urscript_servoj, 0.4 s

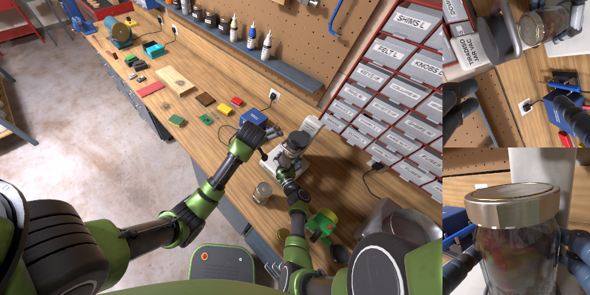R joints 17 -8 79 102 -42 -16, 601 -304 116, 95 -27 -14, -28 -96 0, 69, tips 0 -41 145, 12 45 146, -12 45 146. L joints -38 18 104 -9 -97 -29, 574 -168 301, 56 -66 -50, -3 59 -81, 81, tips 0 49 145, 12 -49 146, -12 -48 147. Torso joints 826. Camera 105 4 919, 55 4 -84, 8 -100 0
servoj([0.3021, -0.1343, 1.3833, 1.7785, -0.7390, -0.2802]) # right
rq_move(116) # right
set_thumb([0.000, -0.041, 0.145]) # right
set_index([0.012, 0.045, 0.146]) # right
set_middle([-0.012, 0.045, 0.146]) # right
servoj([-0.6559, 0.3141, 1.8088, -0.1553, -1.6981, -0.5057]) # left
rq_move(92) # left
set_thumb([0.000, 0.049, 0.145]) # left
set_index([0.012, -0.049, 0.146]) # left
set_middle([-0.012, -0.048, 0.147]) # left
set_torso([0.826])

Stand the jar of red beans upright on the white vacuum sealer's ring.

servoj([0.3009, -0.1352, 1.3851, 1.7752, -0.7363, -0.2766]) # right
rq_move(146) # right
set_thumb([0.000, -0.007, 0.135]) # right
set_index([0.012, 0.015, 0.141]) # right
set_middle([-0.012, 0.015, 0.141]) # right
servoj([-0.7770, 0.2365, 1.8462, -0.0445, -1.6503, -0.0752]) # left
set_thumb([0.000, 0.050, 0.145]) # left
set_index([0.012, -0.048, 0.146]) # left
